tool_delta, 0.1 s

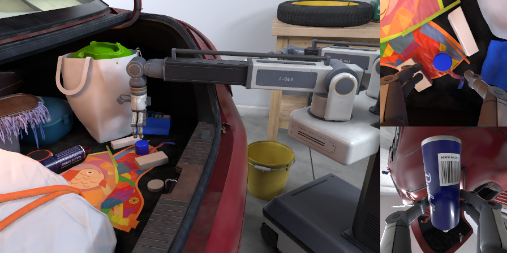R 274 412 1515, -89 19 -41, 45 31 -84, 49, tips 0 -32 145, 12 34 147, -12 33 146. L -198 539 1130, -3 100 4, 9 -4 100, 80, tips 0 49 145, 12 -48 147, -12 -48 147. Camera 1193, -1 43 90, 100 2 0

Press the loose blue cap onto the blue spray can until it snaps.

R499500500500500500485t500530489i500475493m500475493 L500500505500500505490t500494500i500505500m500505500
